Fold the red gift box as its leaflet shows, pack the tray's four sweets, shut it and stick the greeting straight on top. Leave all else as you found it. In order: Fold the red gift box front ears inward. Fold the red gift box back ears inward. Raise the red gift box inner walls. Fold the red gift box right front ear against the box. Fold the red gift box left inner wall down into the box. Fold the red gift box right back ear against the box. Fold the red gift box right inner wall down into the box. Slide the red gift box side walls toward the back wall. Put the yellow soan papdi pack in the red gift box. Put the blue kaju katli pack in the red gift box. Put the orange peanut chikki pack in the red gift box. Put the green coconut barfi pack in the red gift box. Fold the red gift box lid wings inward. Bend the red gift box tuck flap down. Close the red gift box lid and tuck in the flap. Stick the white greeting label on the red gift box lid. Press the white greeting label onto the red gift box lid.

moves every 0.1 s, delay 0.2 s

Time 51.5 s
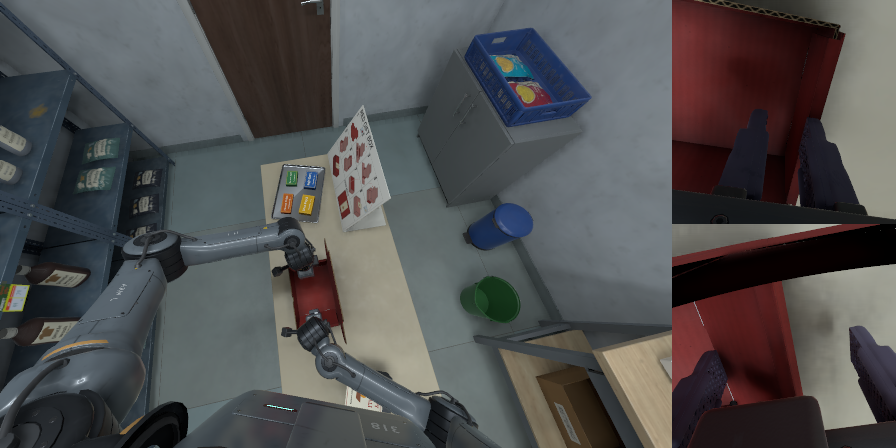C569 R484724235500600500521500402094e559652190 L473713286500600501479499598026e405619275 E509569

R501500499500500500492
hold
hold
hold
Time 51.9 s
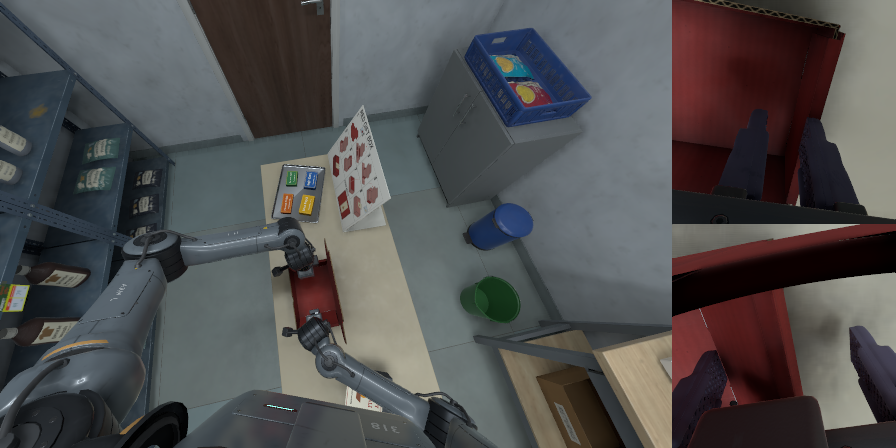C569 R484726235500600501521501402094e559652189 L473713286500600501479499598026e405619275 E509569

R501500498499500500492
hold
R501500497500500500492
hold
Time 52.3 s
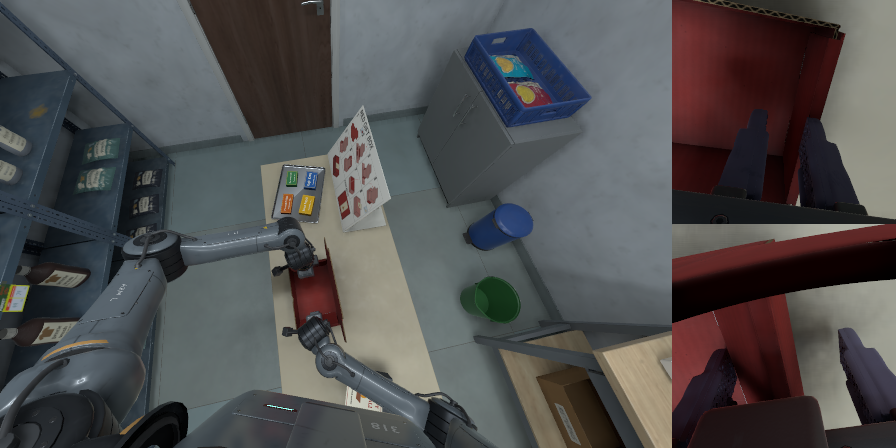C569 R484726235499600500521500402079e559652189 L473713286500600501479499598026e405619275 E509569

R501500498499500500492
hold
R501500498500500499492
hold
